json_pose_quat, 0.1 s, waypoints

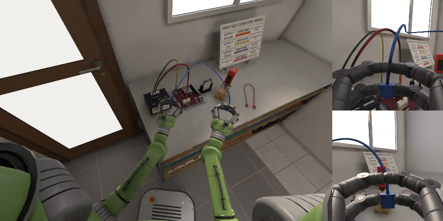R 526 -258 1070, 90 -36 23, -37 -93 -1, 0, tips 19 -9 129, 18 0 130, -18 17 130, -18 -18 130. L 537 18 1070, 97 -17 19, -17 -98 0, 0, tips 18 9 131, 18 -5 132, -18 -18 130, -18 18 130. Base. Camera 103 6 1589, 58 5 -81, 9 -100 0
{"right": {"position": [0.526, -0.258, 1.070], "rotation": [0.146, 0.610, -0.120, 0.769], "gripper": 0.000, "thumb": [0.019, -0.009, 0.129], "index": [0.018, 0.000, 0.130], "middle": [-0.018, 0.017, 0.130], "ring": [-0.018, -0.018, 0.130]}, "left": {"position": [0.537, 0.018, 1.070], "rotation": [0.067, 0.634, -0.054, 0.768], "gripper": 0.000, "thumb": [0.018, 0.009, 0.131], "index": [0.018, -0.005, 0.132], "middle": [-0.018, -0.018, 0.130], "ring": [-0.018, 0.018, 0.130]}, "base": [0.000, 0.000, 0.000]}

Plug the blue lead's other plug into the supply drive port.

{"right": {"position": [0.526, -0.257, 1.070], "rotation": [0.147, 0.614, -0.122, 0.766], "thumb": [0.019, 0.008, 0.117], "index": [0.018, -0.026, 0.106], "middle": [-0.018, -0.011, 0.110], "ring": [-0.018, 0.011, 0.110]}, "left": {"position": [0.537, 0.019, 1.070], "thumb": [0.018, -0.009, 0.115], "index": [0.018, 0.024, 0.105], "middle": [-0.018, 0.010, 0.111], "ring": [-0.018, -0.010, 0.110]}, "base": [0.001, -0.011, 0.017]}
